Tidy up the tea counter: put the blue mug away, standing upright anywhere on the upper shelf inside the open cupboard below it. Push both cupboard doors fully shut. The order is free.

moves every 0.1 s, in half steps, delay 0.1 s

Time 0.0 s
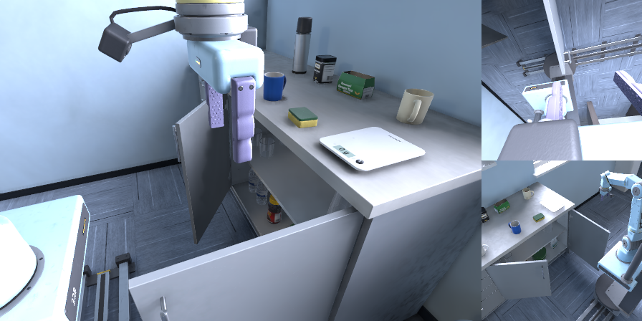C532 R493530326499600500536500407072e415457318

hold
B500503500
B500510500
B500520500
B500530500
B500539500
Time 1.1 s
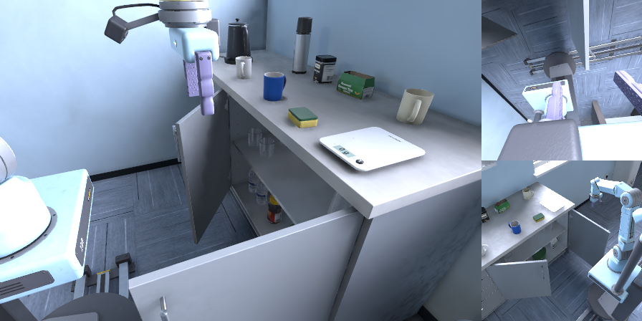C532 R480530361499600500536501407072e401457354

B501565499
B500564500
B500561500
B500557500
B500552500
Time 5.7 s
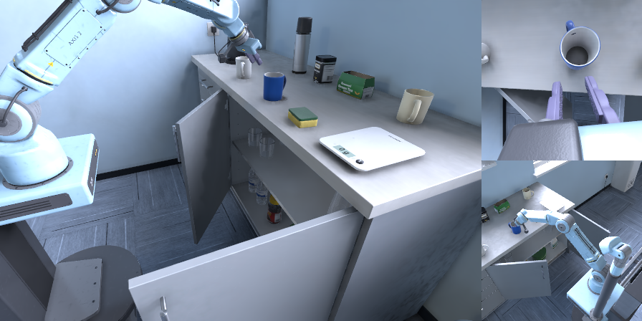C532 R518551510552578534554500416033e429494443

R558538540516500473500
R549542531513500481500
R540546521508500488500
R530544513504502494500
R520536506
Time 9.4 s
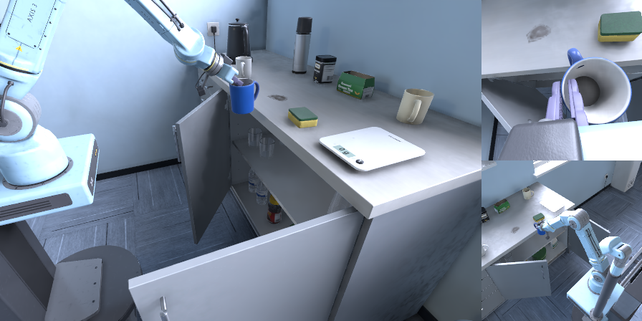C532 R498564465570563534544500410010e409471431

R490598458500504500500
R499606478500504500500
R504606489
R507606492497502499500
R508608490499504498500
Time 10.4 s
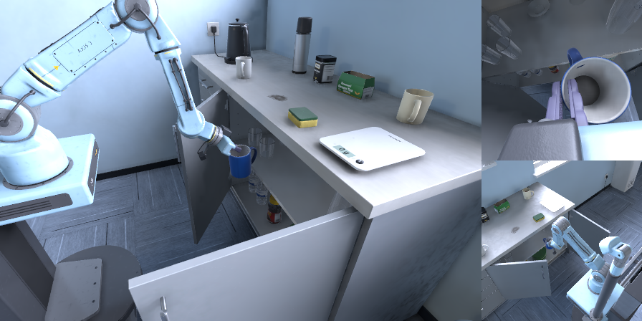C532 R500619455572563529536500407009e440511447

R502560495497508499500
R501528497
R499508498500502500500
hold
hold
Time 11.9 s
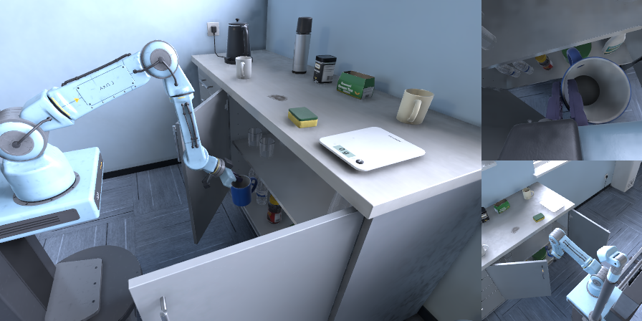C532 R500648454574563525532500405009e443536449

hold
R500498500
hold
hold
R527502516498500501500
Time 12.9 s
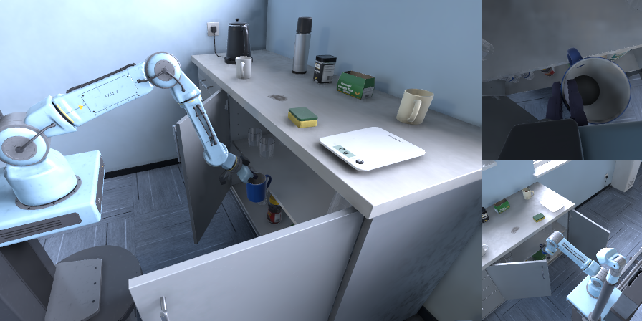C532 R520650467571566524533499406009e445545451

R589508556497498503500
R586508555496498502500
R579508548496500502500
R568508544497500503500
R560510536
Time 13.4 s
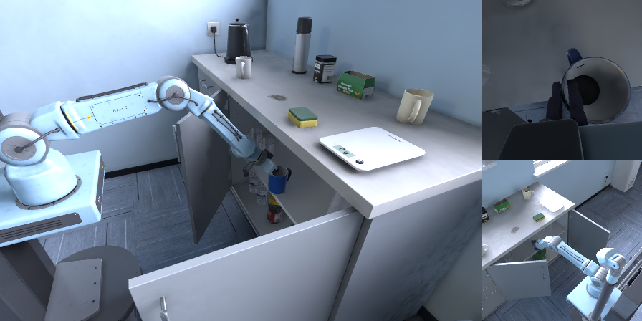C532 R542653482569569524534498406009e449563450

R550518528498498501500
R539524522
R530524513
R519524509
hold
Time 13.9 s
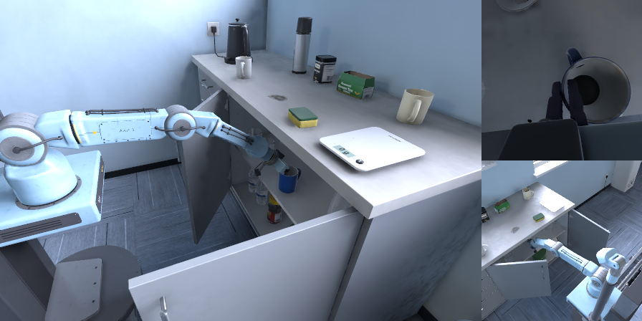C532 R552659487568569524535498406009e451586446

R502508499
hold
hold
R499510498500500500524
hold
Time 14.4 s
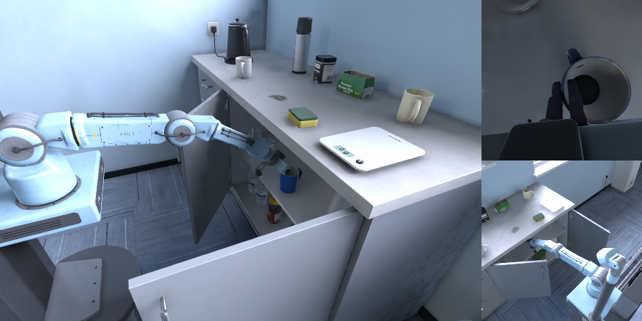C532 R553659487568569524535498406011e451587446

R500508500
hold
hold
hold
R499496498
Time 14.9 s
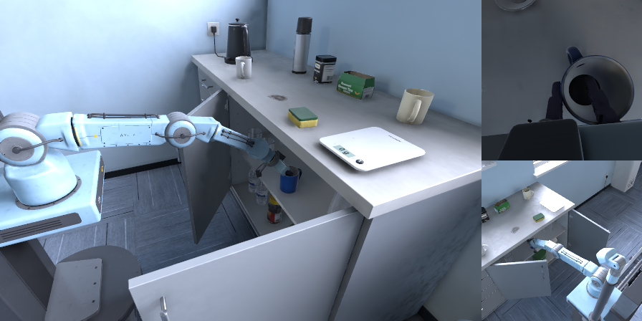C532 R553660487568569524535498406033e451588446

R493478499
R485458500
R472450495
R460458490
R450466481500500500503
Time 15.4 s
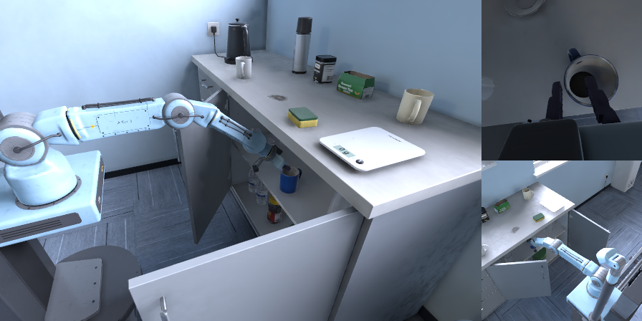C532 R547651486568569524535498406033e450567450

R437480473
R427486469499500503515
R420484468500500504500
R415480468501498506521
R414478471501498506500e473426503
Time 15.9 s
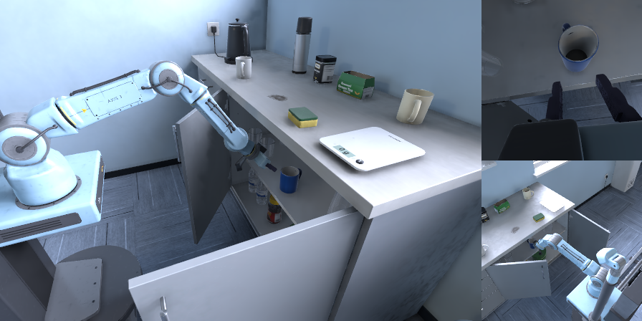C532 R524644476566571524536499407061e444544452

R420480475501498506517
R434484481500498504500
R457490482500498504500
R480496494
R495498498
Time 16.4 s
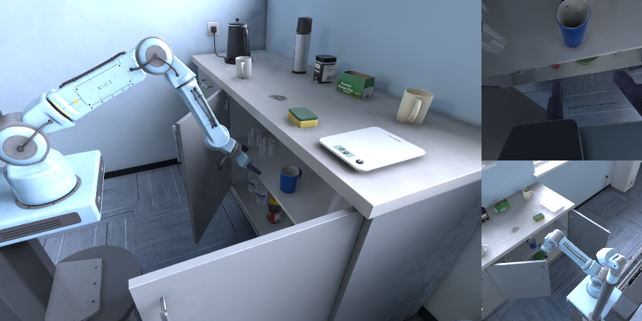C532 R512641472564573525537500407072e439532452

hold
hold
hold
R500486471497510503500
R500470441496520506500
R499458419495522509500
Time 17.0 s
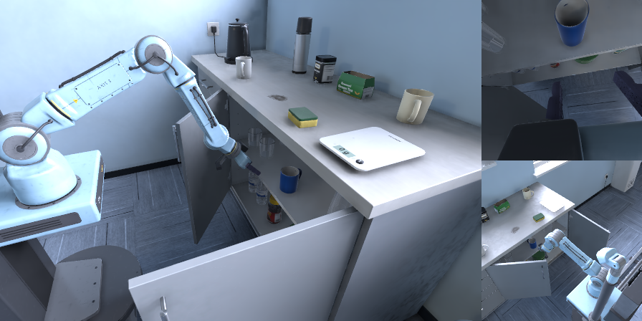C532 R512638468563574521532499405072e438528451

R498456409496522511500
R499450402496522511500
R499448402494522511500
R498450404495520513500
R499450406497520512500
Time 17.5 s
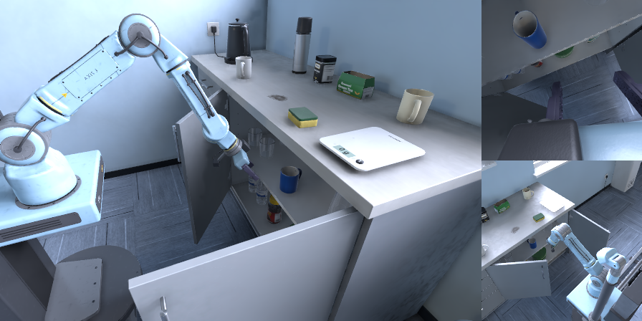C532 R512625442559581505512497401072e435514437

R499450402499518512500
R498450402499518512500
R498452404499516512500
R497452407499516513500
R498454402499514513500
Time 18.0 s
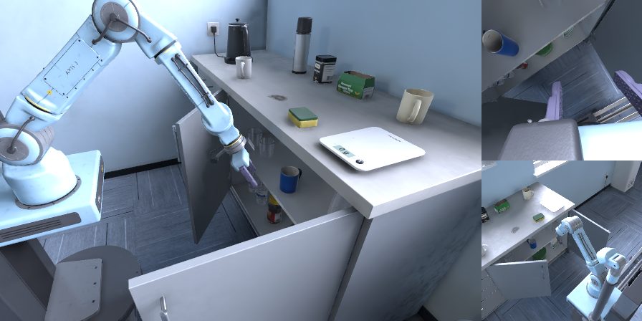C532 R511612416549587494495496400072e432504418

R498454404499512513500
R498456404501512513500
R499456402501512513500
R499458402501510513500
R498460402503508512500
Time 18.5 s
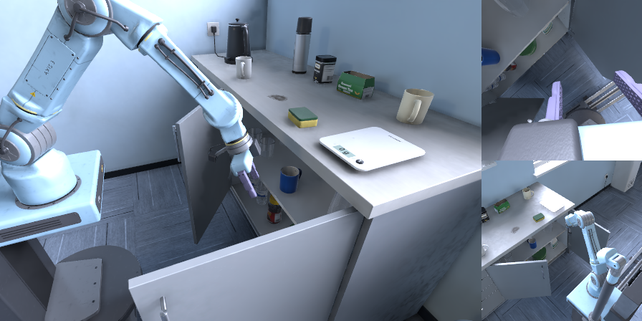C532 R511599389537592489484495401072e428500399

R497462401503508512500
R497464401503508512500
R497470401503506512500
R495472397503504512500
R492478396503502512500
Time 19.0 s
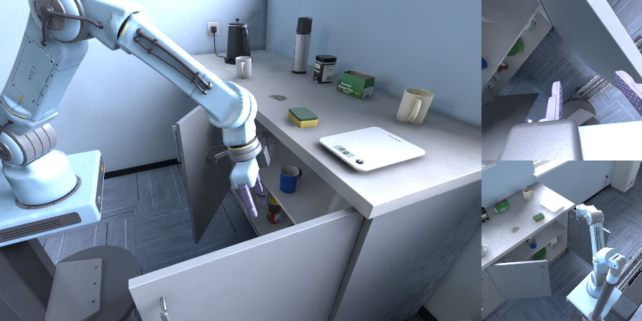C532 R511589362525596490478496403072e427502383

R489482398504500509500
R486492397505500511500
R482502396505500511500e503538435
R473520402505498511500e502540436
R460536413503494512500e499536444
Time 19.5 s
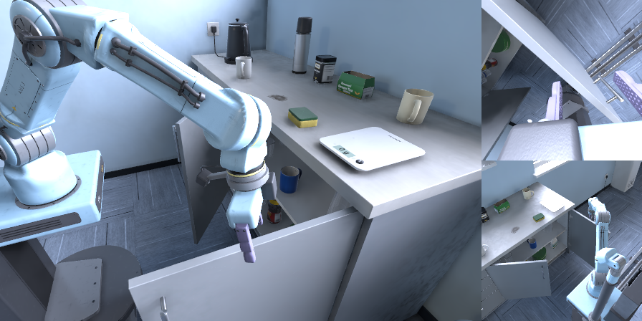C532 R507587333515599495478498402072e428511366

R452556438503490512500
R447570460505488511500
R454562481503486507500
R465548496502484505500
R480524500502488504500
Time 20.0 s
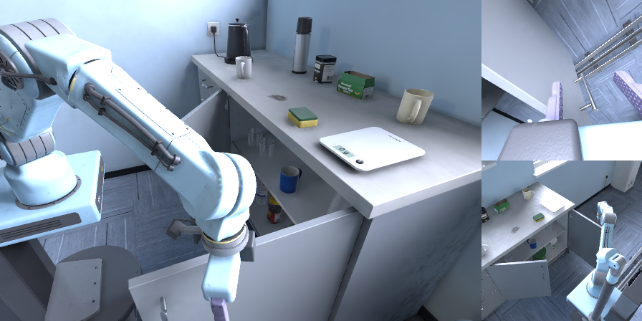C532 R495602321506600499489500401072e426516356

R494508501
hold
hold
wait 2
R495500522500498500500
R488500547500494500500
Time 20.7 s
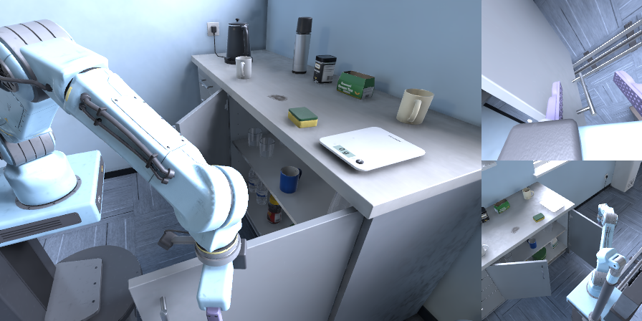C532 R493604321505600500493500400072e426515357

R484500571498490501500
R480500588500488500500
R484500601500486500500
R490500603500484500500
R498502606501480497500
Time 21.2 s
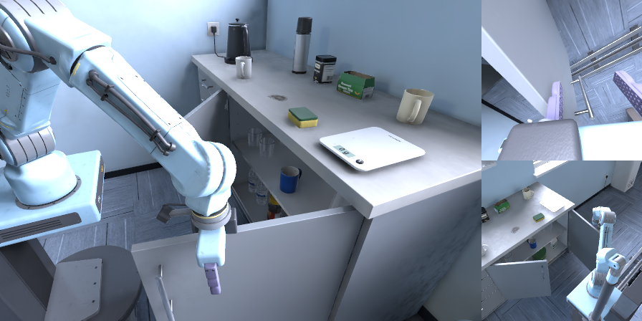C532 R488604343505600500504500400072e423504368

R504500601502480490500
R508500591503482481500
R510500576506484473500
R513502562508486468500
R517502556507488466500
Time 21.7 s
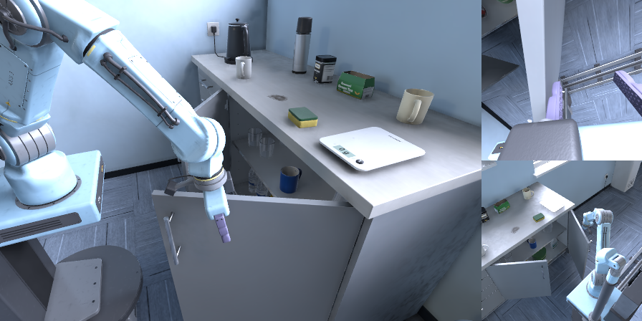C532 R490605368522598505521500402072e419498373

R523502564507490466500
R531504574508494465500
R537508582510496465500
R542508588510496465500
R545508589510498465500
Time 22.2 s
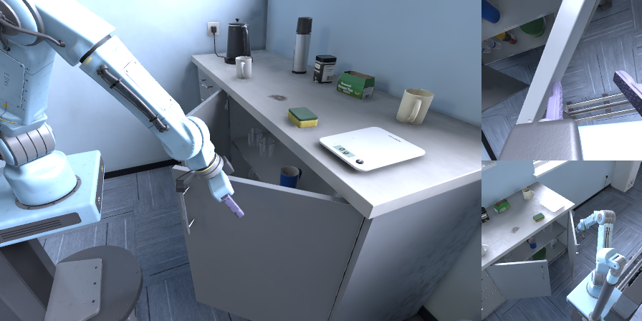C532 R498606388551585515528500404072e420500372

R548508590510500465500
R554508590510504465500
R559508587510506465500
R566508582510502465500
R572506577510500465500
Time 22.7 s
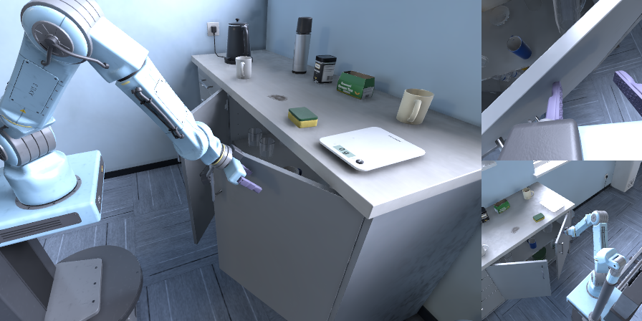C532 R512608413576562520526500403072e433510379

R576504571509496467500
R576504562508494470500
R572502548506494475500
R566500540505494482500
R557498529504496489500
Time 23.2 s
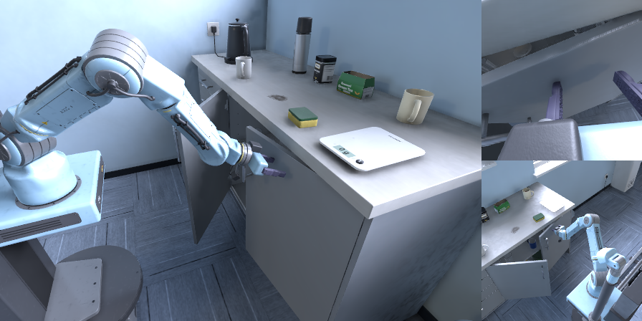C532 R533609431589536529531500405072e446527383

R548500520500498496500
R538500516499498498500
R527500512
R512500503
R505500502
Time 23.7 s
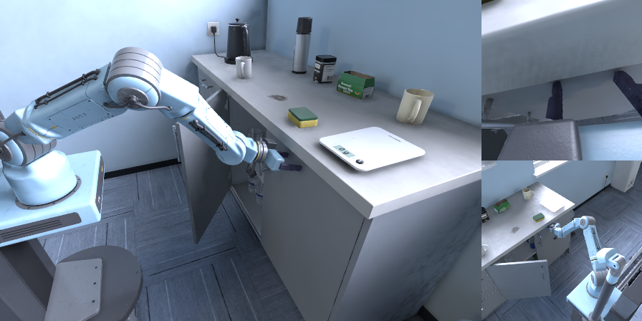C532 R540608434589534530532500405072e449531386

hold
R500500500
hold
hold
R473488512500498504500
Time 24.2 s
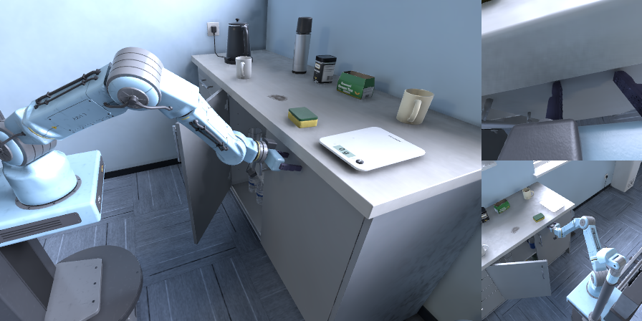C532 R541609435589534530532500405072e449531386

R444478526499498507500
R424470536500498509500
R416470542499498513500
R411464545499500513500
R409464546497500512500
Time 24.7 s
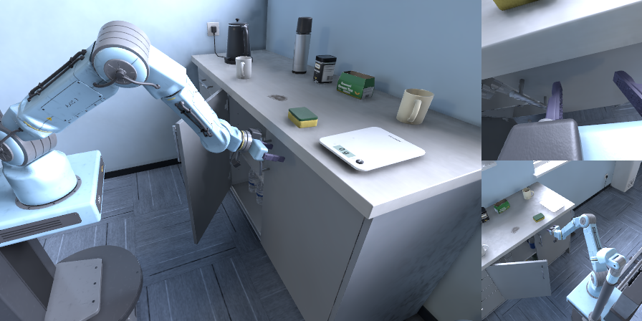C532 R523602443585542531533502406072e440514393

R410466548497498512500
R411466551498498514500
R412468553498498514500
R412470553497498512500e445446543
R412470557497496512500
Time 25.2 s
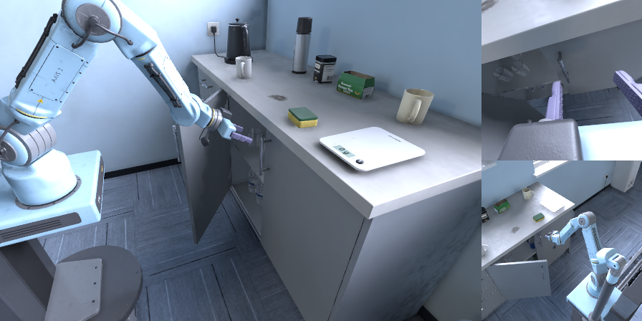C532 R498592456579552531534504406072e425497405

R413472559498496514500
R414474563496494515500
R417476564495492513500
R416480567496492511500
R415484569494492511500
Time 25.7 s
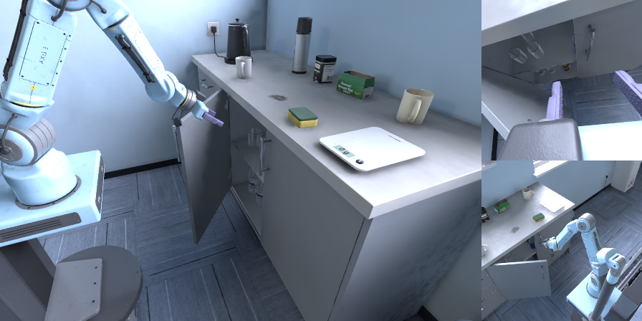C532 R474585472571563533538505408072e408485418

R419488569495490513500e451482537
R421490573495488513500e457486535
R425496576494488511500e462492541
R424500580493486510500e469496543
R427506581492486510500e479502545
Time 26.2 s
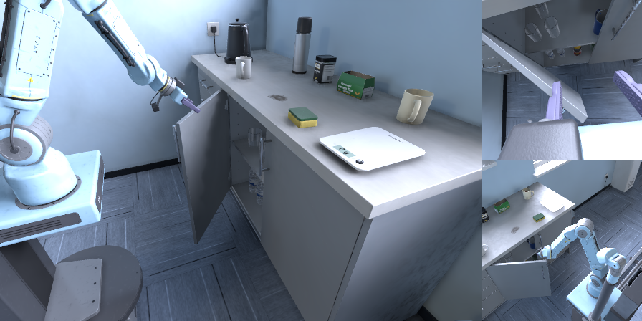C532 R452582492560572536547504412072e396482429

R432512583492486510500
R441522588492486512500
R448528589492486510500
R463540589492488510500
R480552586491492509500
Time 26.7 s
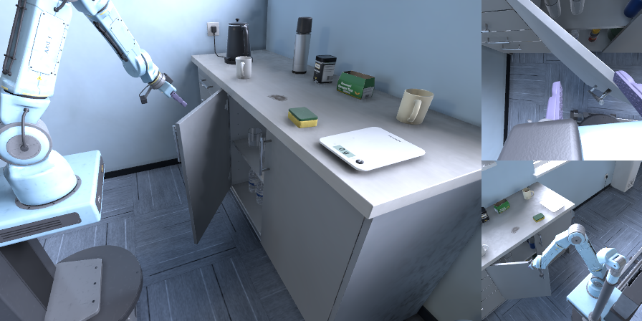C532 R435588516548580536558502418072e397488445

R503562580491496509500
R520566568493498508500
R530556548494498507500
R527540531495498504500
R517520514
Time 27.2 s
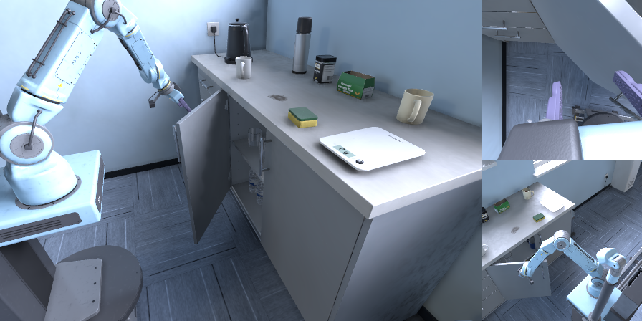C532 R438604534541586531561500420072e409503460

hold
R502498499500500500500
hold
hold
R523502492504504494500
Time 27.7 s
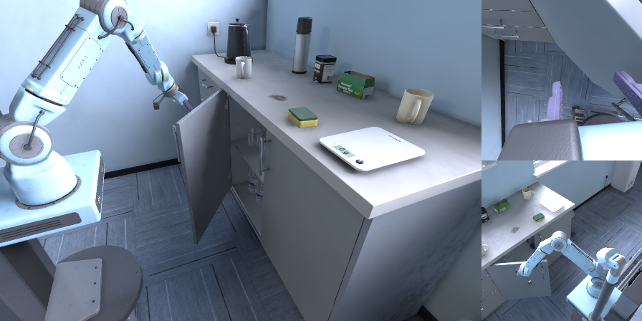C532 R439605535540586531561500421072e409504460

R549504482508510488500e502502499
R571504477511516482500e507506501
R589504473512520479500
R596506474513520476500
R598506480514520474500
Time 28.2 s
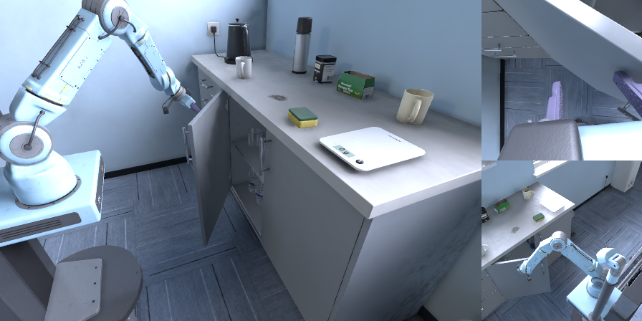C532 R456606530556577532550500413072e412507461

R601506485515518471500
R605506490515514469500e547546501
R604504497513510470500
R598504504512508473500
R586502511511506475500
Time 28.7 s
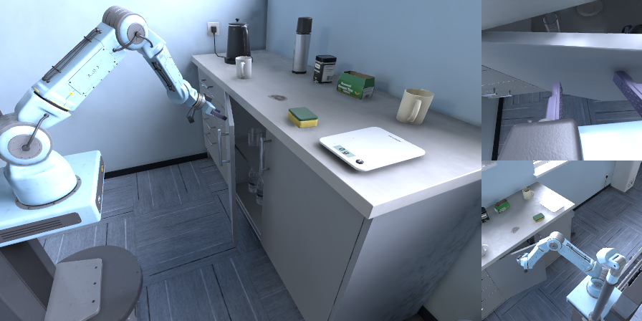C532 R487608528579552532537500407072e423519463

R576502512509506476500
R563500513507504481500
R550498513504504485500
R539498509503504488500e517532503
R528500509503502492500e514526502
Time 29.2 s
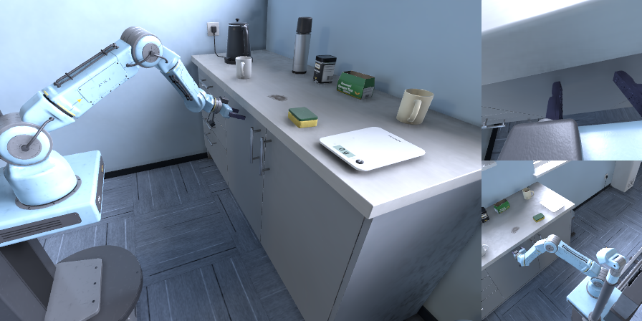C532 R502609531587537531534500406072e429531466

hold
R511500504501500497500
hold
hold
R480494494
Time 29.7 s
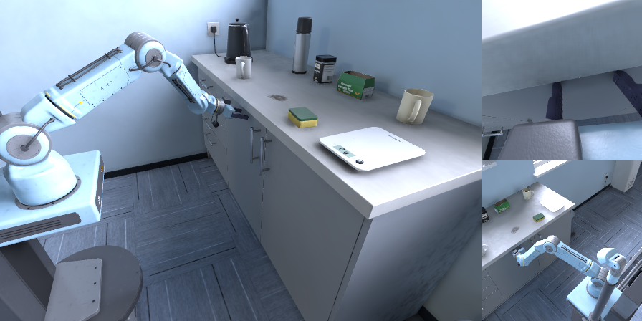C532 R503609532588535531533500406072e429532466

R448490482
R417488472
R410488471
R420488473e473458493
R438492480
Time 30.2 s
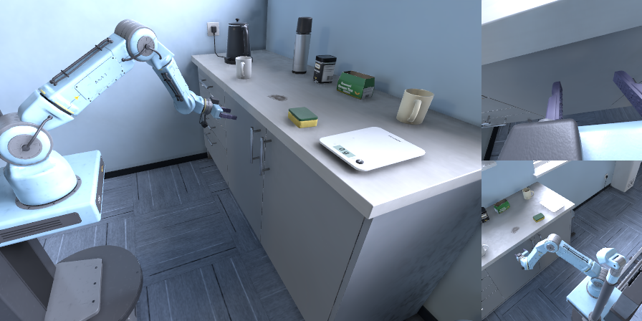C532 R486606525588534531534500406072e422520464

R466496487
hold
R499500498
hold
hold
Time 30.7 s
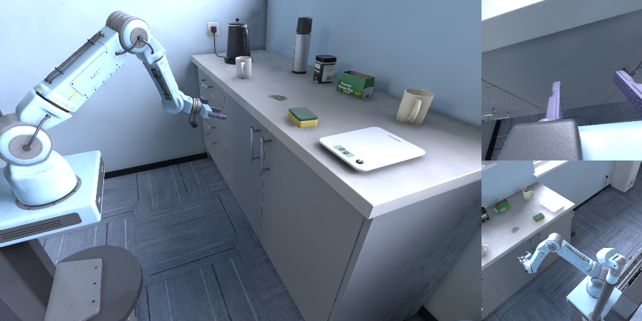C532 R480605523588535531533500406072e421518464

hold
hold
hold
hold
hold
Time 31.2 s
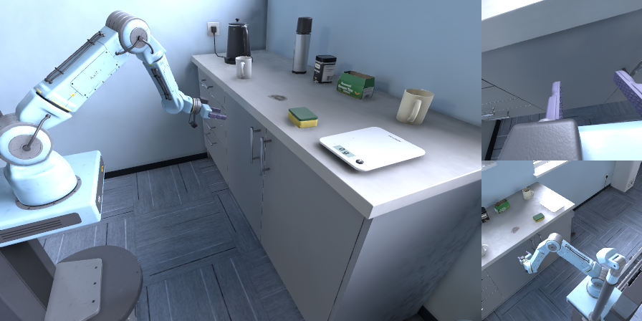C532 R480605523588535531533500406072e421518464

done
